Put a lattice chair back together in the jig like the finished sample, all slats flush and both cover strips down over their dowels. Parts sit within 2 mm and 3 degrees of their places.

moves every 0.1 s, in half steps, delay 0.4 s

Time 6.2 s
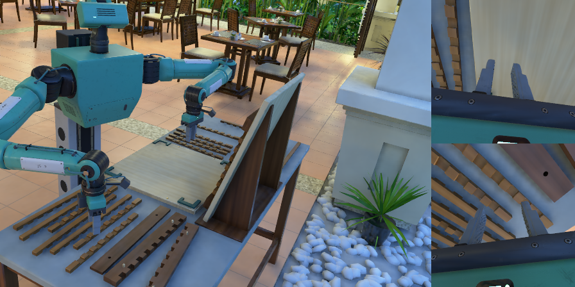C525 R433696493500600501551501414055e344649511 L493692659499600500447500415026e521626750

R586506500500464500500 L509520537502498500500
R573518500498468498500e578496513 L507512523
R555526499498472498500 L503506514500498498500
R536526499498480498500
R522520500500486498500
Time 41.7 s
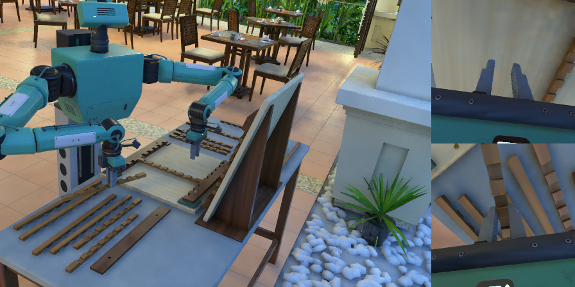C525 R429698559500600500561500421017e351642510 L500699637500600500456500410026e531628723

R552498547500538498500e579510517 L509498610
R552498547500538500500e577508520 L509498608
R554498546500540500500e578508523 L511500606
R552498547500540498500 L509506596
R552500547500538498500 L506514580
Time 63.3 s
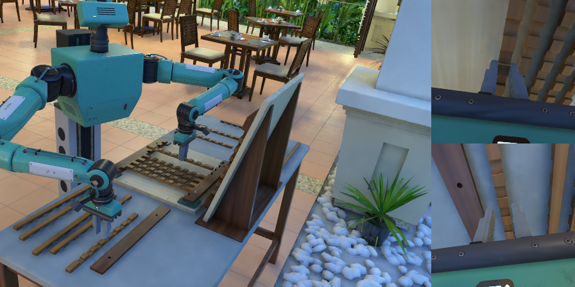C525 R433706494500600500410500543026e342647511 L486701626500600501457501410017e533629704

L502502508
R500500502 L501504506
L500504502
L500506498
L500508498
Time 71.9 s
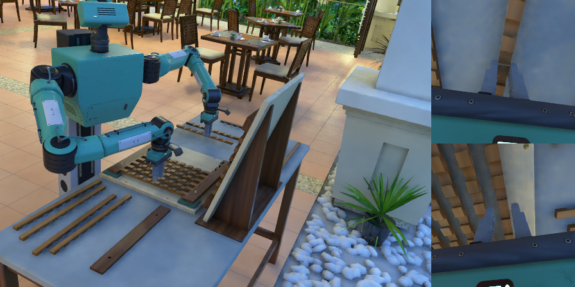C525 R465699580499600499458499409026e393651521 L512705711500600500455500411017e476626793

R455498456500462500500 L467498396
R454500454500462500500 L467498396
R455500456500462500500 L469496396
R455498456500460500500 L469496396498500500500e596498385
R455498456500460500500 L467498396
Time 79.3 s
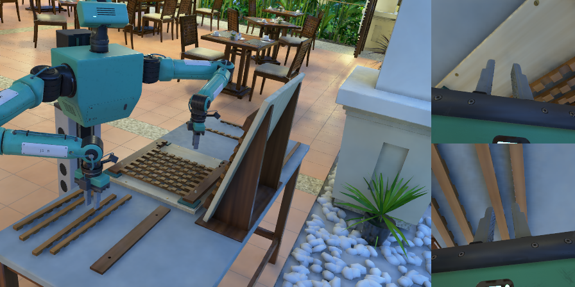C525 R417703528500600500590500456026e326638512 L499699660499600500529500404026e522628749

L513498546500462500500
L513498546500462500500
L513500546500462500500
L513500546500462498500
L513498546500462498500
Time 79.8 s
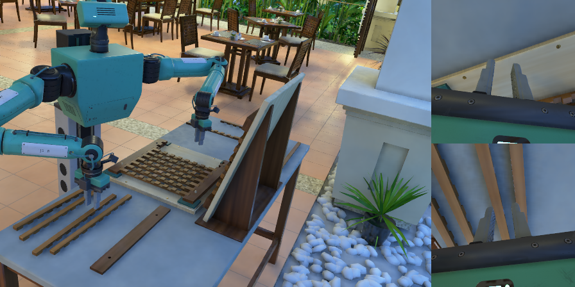C525 R417703528500600500590500456026e326638512 L503699672499600500560500420026e513628763

L513498546500460500500
L513498546500460500500
L513500546502462500500
L513498546502462500500
L513498546500462500500e459500532
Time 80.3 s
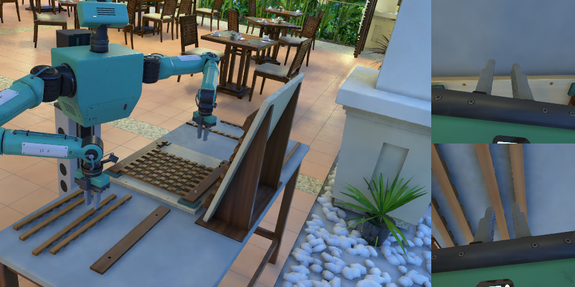C525 R417703528500600500590500456026e326638512 L506699683500600499584500446026e502627775

Re500504500 L513498546500460500500e456504533
L511500547500460500500
L513498544500462500500
L513500546500462500500
L513498546500462500500
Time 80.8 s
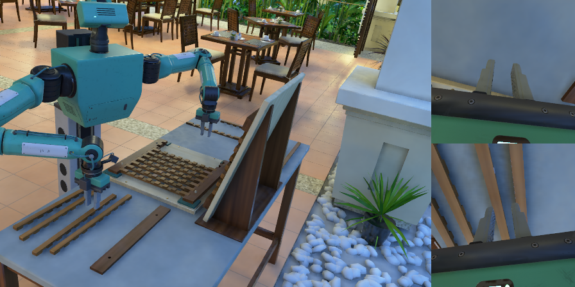C525 R417703528500600500590500456026e326639512 L510699695500600500598500479026e490627785

L513498546500462500500
L513498546500462500500e463502519
Re504494499 L511498547500462500500e463508519
L511500547502460500500
L513498546502460500500
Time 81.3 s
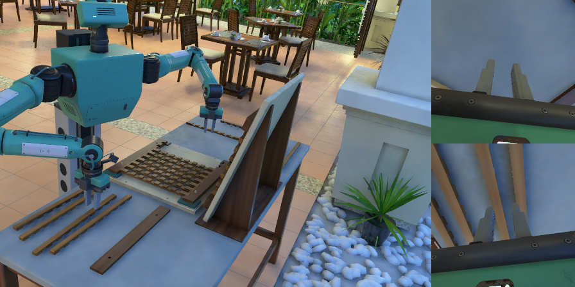C525 R417703528500600500590500456026e326638512 L514699707500600500599500514026e479626791

L513500546500462500500
L513498546500462498500
L511498545500462500500
L511498545500462500500e469502510
L513498546500462500500e473506507
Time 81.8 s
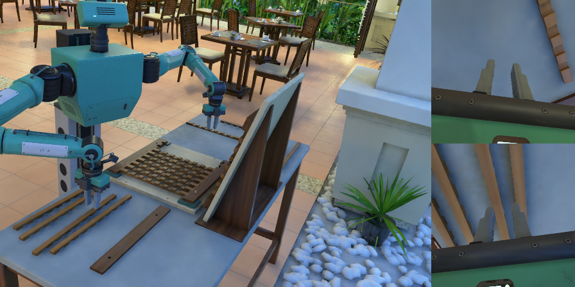C525 R417703528500600500590500456026e326638512 L518699719499600500588500547026e469626796

L513498546500462500500e473506507
L513500544500462500500e477502507
L510506541502466500500e483500505
L509512535502470500500e490498502
L507516527500478500500e492500502
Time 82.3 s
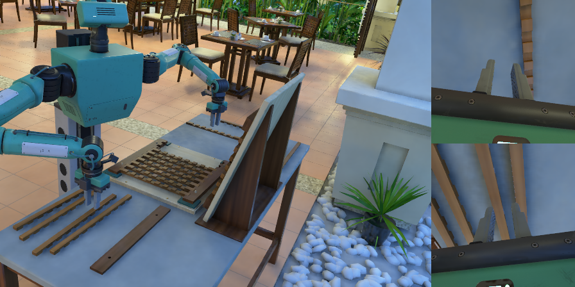C525 R417703528500600500590500456026e326638512 L521699731499600500567501575026e460627799

L504518520500484500500e496500501
L502514512500490498500e498500500
L501506506500494498500e498502500
L499502504
hold
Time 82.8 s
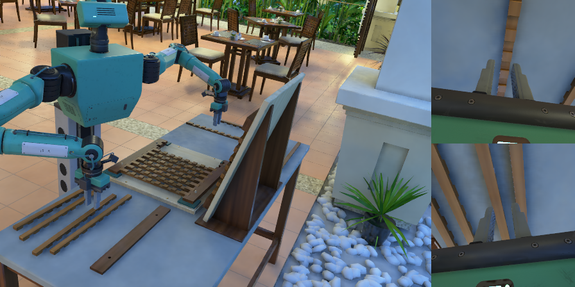C525 R417703528500600500590500456026e326638512 L524703739499600500547500589026e457627800

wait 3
L498498498
hold
L498498498
hold
hold
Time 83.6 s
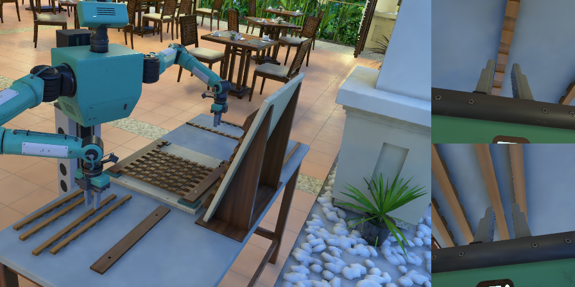C525 R417703528500600500590500456026e326638512 L524704740500600500544500590026e456627800

hold
L498516500
L500536500
L500544500
L500538502
L498524502e509504496
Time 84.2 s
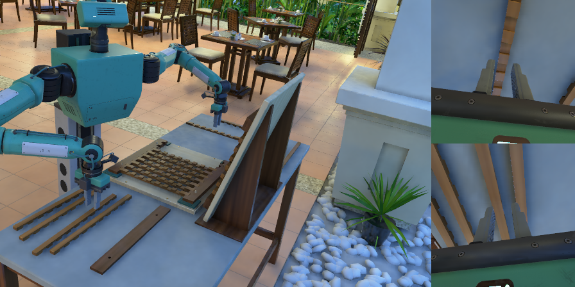C525 R417703528500600500590500456026e326638512 L524705740500600500544500590026e457627800

L498512500e502508500
hold
hold
hold
L498498500500500500482
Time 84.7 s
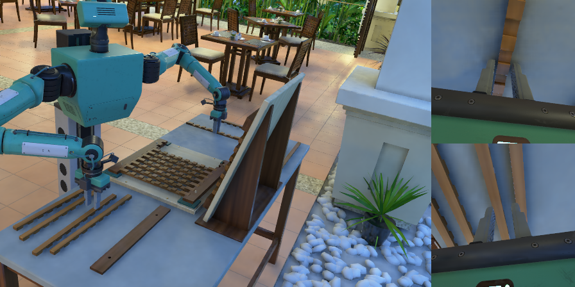C525 R417703528500600500590500456026e326638512 L524714740499600500544500590026e460627799

hold
hold
hold
hold
hold
L498476500
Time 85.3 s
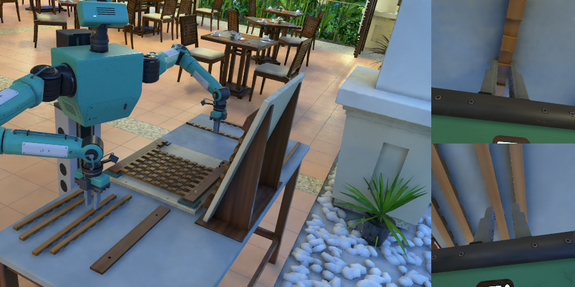C525 R417703528500600500590500456026e326638512 L524714740500600500544500590017e460627799

L496454499
L494442489
L489442474
L485450454e515508495
L479462437
L476480419
L469492406
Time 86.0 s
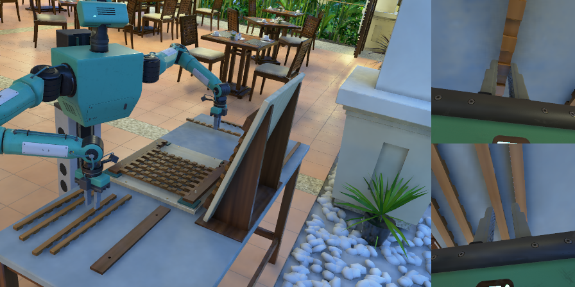C525 R417703528500600500590500456026e326638512 L524705738500600500544500590017e458626799

L468498400e579502468
L468498398e584508463
L468498400
L468498400
L468498400
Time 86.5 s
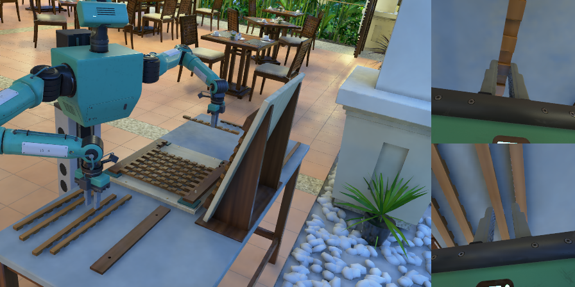C525 R417703528500600500590500456026e326638512 L518698719500600500544500590017e471627795

L466498399
L466498399
L468498400
L468498400
Re502502500 L468498400500498500500e586496387
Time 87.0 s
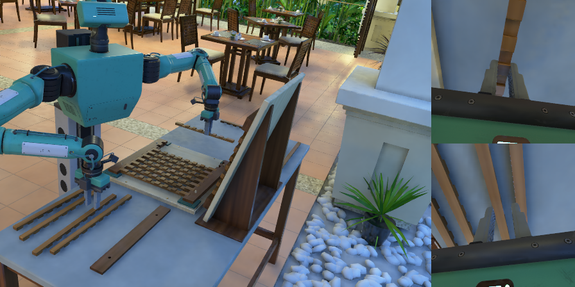C525 R417703528500600500590500456026e326638512 L510699692500600501544500590017e496627780

L466498401e578494381
L469496402e568494381
L471498412498500500500
L475498425
L481498445
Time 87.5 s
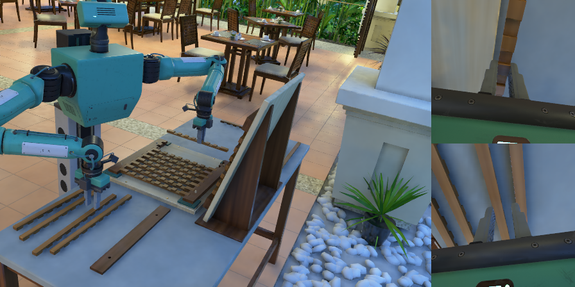C525 R417703528500600500590500456026e326638512 L502699666500600501543499590017e520627752

L486500460
L491500475
L495500487
L497498494
hold
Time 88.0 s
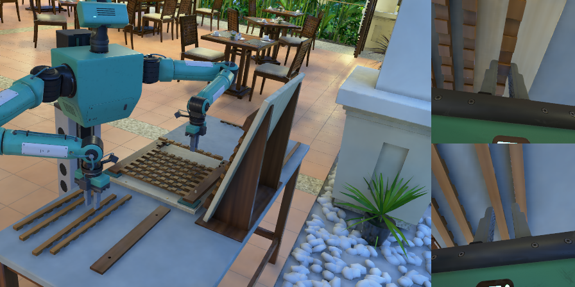C525 R417703528500600500590500456026e326638512 L496699646500600501543499590017e529627730

hold
hold
hold
hold
L501500504
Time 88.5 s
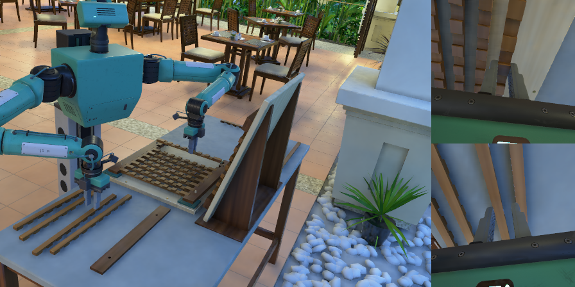C525 R417703528500600500590500456026e326638512 L496699643500600500543500590017e530627728

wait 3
L496510501
L496524499
L498528498
L498522500
L501512504
L501506506
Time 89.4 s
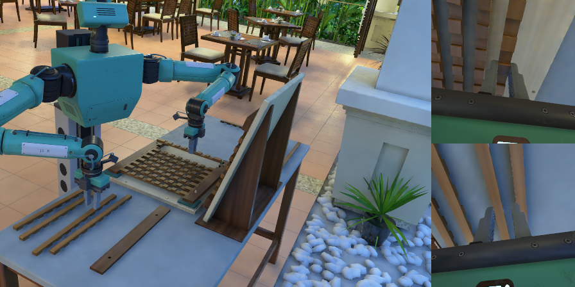C525 R416703528500600500590500456026e326638512 L495701643500600500543500590017e530629727

L502504508
L501502506
L500504502
L502506498
L500506498
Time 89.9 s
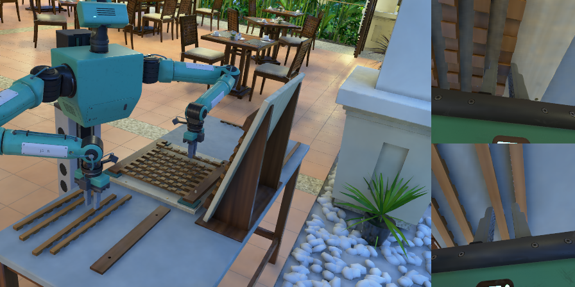C525 R417703528500600500590500456026e326638512 L496705644500600500543500590017e530630728

L500506502
Le499498496
hold
hold
hold
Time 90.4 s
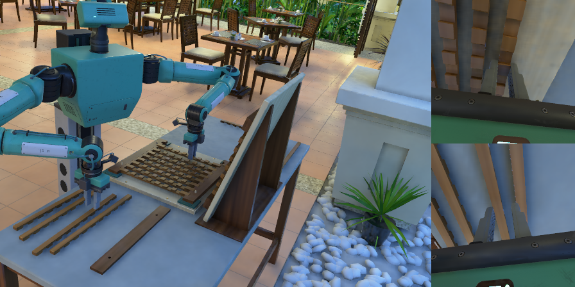C525 R417703528500600500590500456026e326638512 L496706643500600500543500590017e530631727

L498504500
L498506502500500500510
L498506502500500500509
L498496502
L498470500
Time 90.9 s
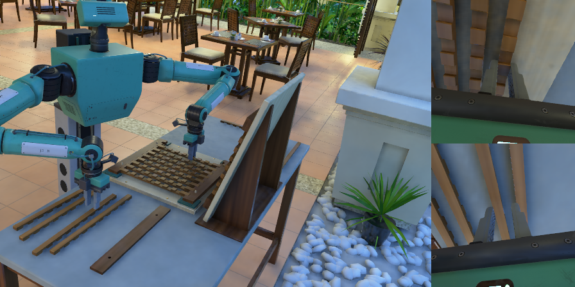C525 R416703528500600500590500456026e326637512 L496707643500600500543500590017e530631727

L500446502
L507452507500504500500
L519470515500510500500
L535488522500518500500
L550496529500524500500
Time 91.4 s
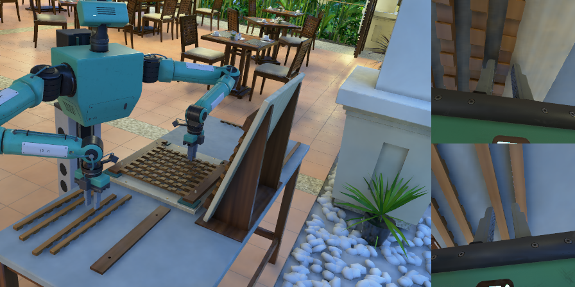C525 R417703528500600500590500456026e326637512 L496704643500600500543500590026e530629728

L564498536500532500500
L575498540500536500500e481490557
L580498543500538500500e478492553
L581498541500540498500e479496547
L581498539500540498500e481500538
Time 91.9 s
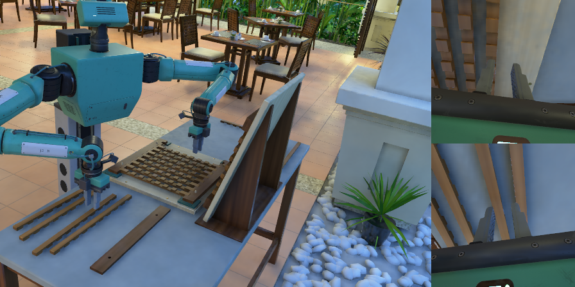C525 R417703528500600500590500456026e326637512 L505699648500600500556500583026e526627739

L581498539500538498500e484500532
L583498539500538500500e487500525
L583498537500540500500e489500518
L582498535500540500500e494500509
L584498532500538498500e495500505
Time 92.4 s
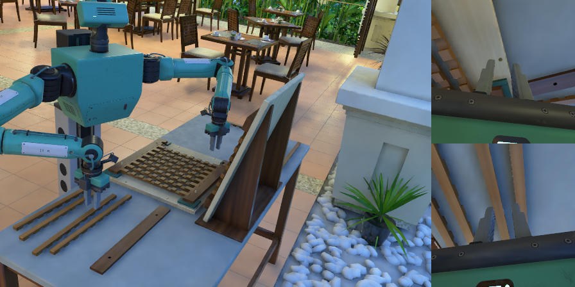C525 R417703528500600500590500456026e326638512 L526699659500600500581500559026e521626751

L583498531500538498500e500500498
L583498529502540498500e505500493
L585498526502540498500e509500484
L586498524500538500500e512500479
L587498520500538500500e515498473
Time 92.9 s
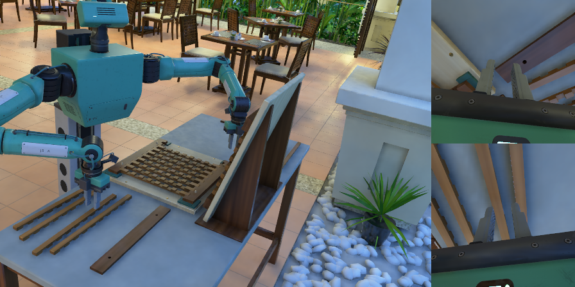C525 R417703528500600500590500456026e326638512 L548699668499600499596501528026e518626755

L589498515500540498500e518498466
L587498509500540498500
L587498505500538498500
L577504497502534498500
L566512491502530498500
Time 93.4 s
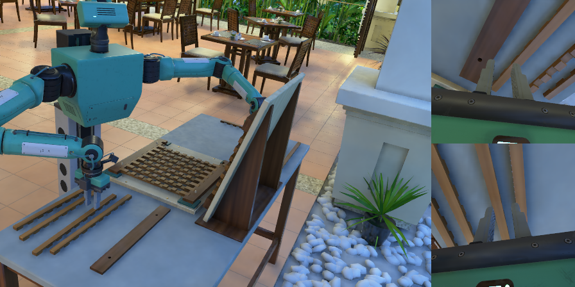C525 R417703528500600500590500456026e326638512 L571699674499600500600501493026e521625749

L549518488500522500500
L535518489500516500500
R498498500 L521514492500510498500
L511506496500506498500
L502502500
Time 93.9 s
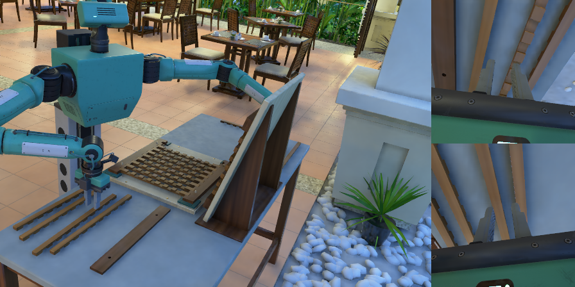C525 R417703528500600500590500456026e326638512 L591701674499600500593501463026e527627737

hold
L498498500
hold
L498500500
L498516500
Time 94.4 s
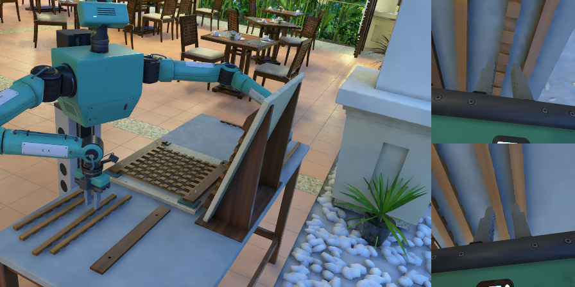C525 R417703528500600500590500456026e326638512 L595704672499600500590501457026e528628733

L500534500
L500542500
L498536500
L498524500
L498512500
hold
